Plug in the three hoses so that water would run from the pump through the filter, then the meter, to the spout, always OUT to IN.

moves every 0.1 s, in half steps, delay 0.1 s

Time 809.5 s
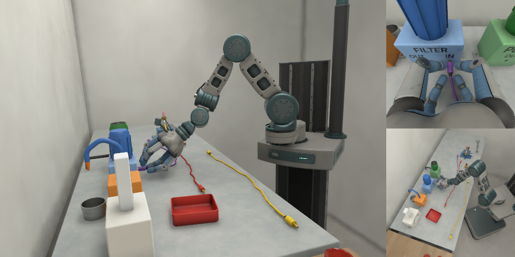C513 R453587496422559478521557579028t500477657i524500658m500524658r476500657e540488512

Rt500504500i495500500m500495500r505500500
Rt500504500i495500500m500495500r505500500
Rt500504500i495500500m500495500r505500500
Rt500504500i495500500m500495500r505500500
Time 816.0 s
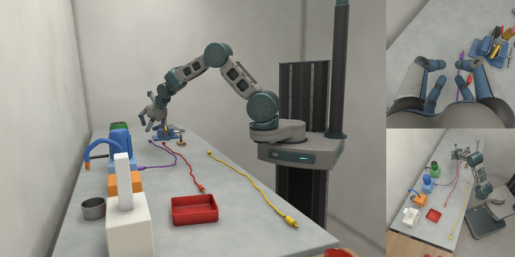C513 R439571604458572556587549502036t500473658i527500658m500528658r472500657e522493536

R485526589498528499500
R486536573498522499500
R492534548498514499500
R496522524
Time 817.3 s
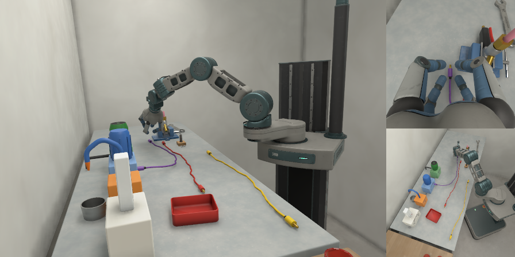C513 R436579621469573561586548486036t500473658i527500658m500528658r472500657e511504547

R501510498
R501522498
R499540497
R499554497498500499500
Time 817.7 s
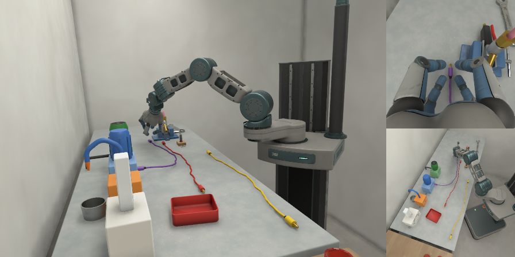C513 R436583621469573561586548486036t500473658i527500658m500528658r472500657e510505547

R499554497
R501544498t500506500i494500500m500495500r505500500
R501530498
R501520498t500506500i494500500m500495500r505500500
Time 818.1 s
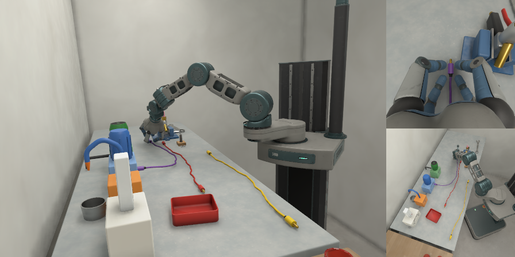C513 R436593621470573561587548485028t500477658i523500658m500524658r475500657e508510548

R500512500t500506500i494500500m500495500r505500500
R500510500t500506499i494500499m500495500r504500500
Rt500506500i494500500m500496501r503500501
R500506500t500505500i494500500m500497501r503500501
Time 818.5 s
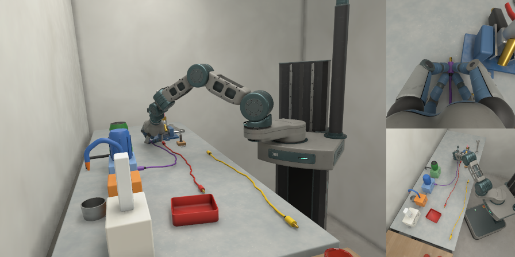C513 R436594621469573561586548486015t500483657i517500658m500517657r482500656e507510548

Rt500505500i495500500m500502501r503500501
R500506500t500506500i494500500r498500501
Rt500506500i494500500r497500500
Rt500506499i494500499
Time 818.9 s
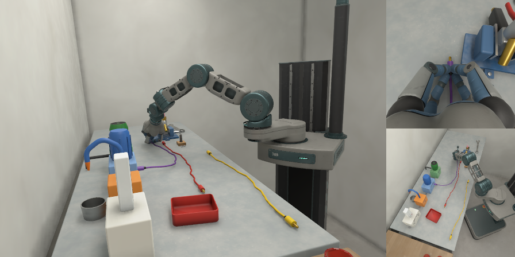C513 R436594621469573561586548486008t500490659i512500659m500516657r484500657e507511548

Rt500502499i492500499
Rt500503499i495500498m500501501r499500501
Rt500509496i488500494m500493497r507500498
Ri488500493r507500497
R502506501
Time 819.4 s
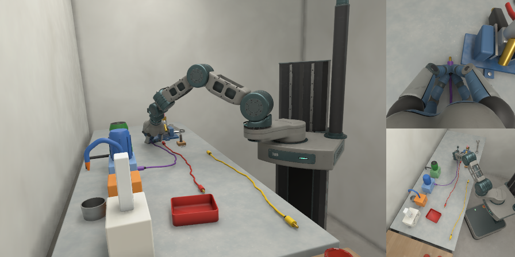C513 R436594621469573561586548486006t500490659i510500659m500516657r484500657e507511548

Rm500493497
hold
R500502500
R500494500
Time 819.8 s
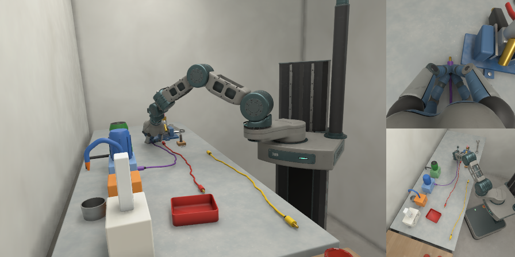C513 R436594621469573561586548486006t500490659i510500659m500515657r484500656e507511548

R501480498
R503460495500496500500
R504450491500490500500
R506450487500486500500
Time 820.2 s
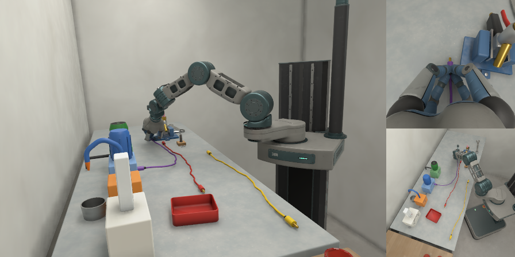C513 R436588620467573560587548488005t500491659i510500659m500515657r484500656e510506547

R507460486500484500500
R505472489500488500500
R502484494
hold
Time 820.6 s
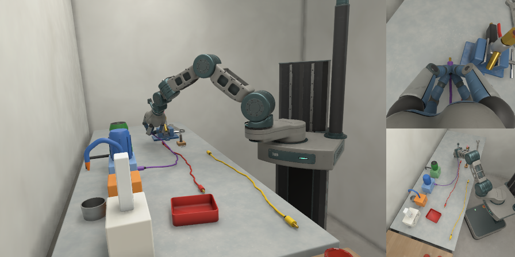C513 R437581617463573557588548496005t500491659i510500659m500515657r484500656e515501546

hold
hold
R504496491500494500500
R509490477500488500500
R518478456501480503500
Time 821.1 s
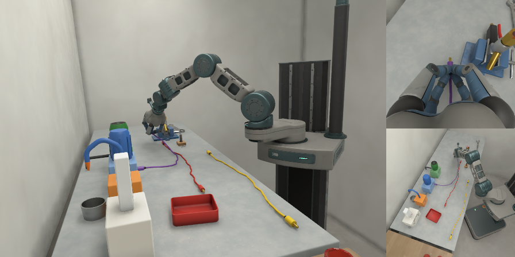C513 R437581616461573556588548498005t500491659i510500659m500515657r484500656e517499545

R523470438501472503500
R529470423502466501500
R532476415502464501500
R533484409501462503500
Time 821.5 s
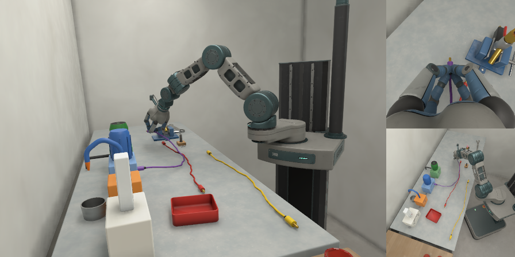C513 R442575602449572548585549517005t500491659i510500659m500515657r484500656e529490537

R534492407502460504500
R534500407502460504500
R533504406502462501500
R533504406500462500500
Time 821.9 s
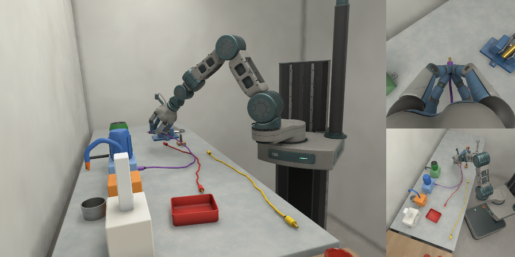C513 R450574582436569533576551540005t500491659i510500659m500515657r484500656e541483531

R533506406501460503500
R534506407499460504500
R533506406498460503500
R529508408499460502500
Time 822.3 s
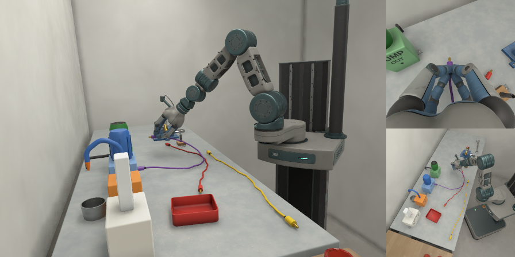C513 R457575562428568514561552560005t500491659i510500659m500515657r484500656e549480527

R519514411501460503500
R499524420501462503500
R477536431498462503500e465526527
R461540447498466503500
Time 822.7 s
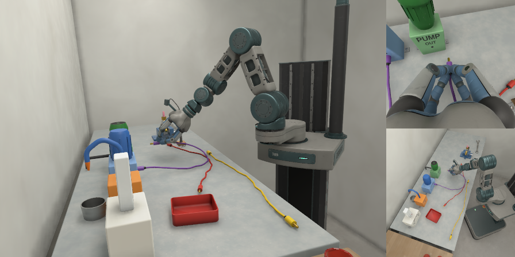C513 R459578544425566494541553575005t500491659i510500659m500515657r485500656e547482529

R458538462499474502500
R464524478500486500500
R473514486
R485506494
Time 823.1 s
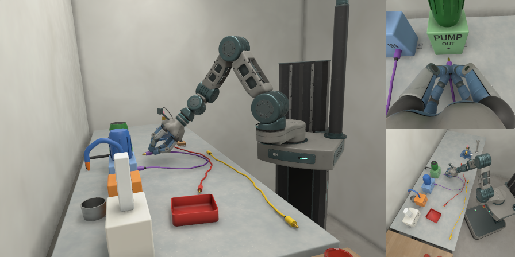C513 R451585536427565482528554580005t500491659i510500659m500515657r485500656e539487533

R491502499499500502500
hold
hold
hold
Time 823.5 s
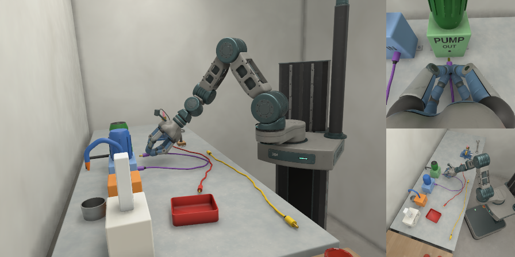C513 R450585536426565481528554579005t500491659i510500659m500515657r485500656e538488533

R492504497500504500500
R482504495501508503500
R477506491501508503500
R477504494501508503500
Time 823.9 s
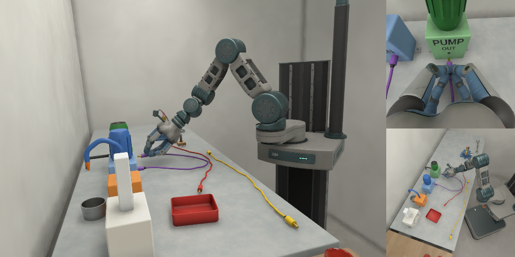C513 R447586535425564484530555578005t500491659i510500659m500515657r485500656e536489532

R479502495501506503500
R482500495
R483500496501500503500
R483498496499500504500
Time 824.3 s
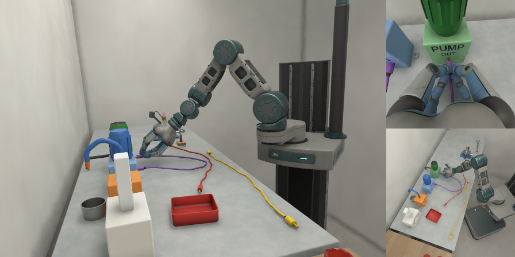C513 R443587534424563486531555578005t500491659i510500659m500515657r485500656e534490531

R480498494499500504500
R475500490498500506500
R471498490500500507500t500508496
R466496489500500507500
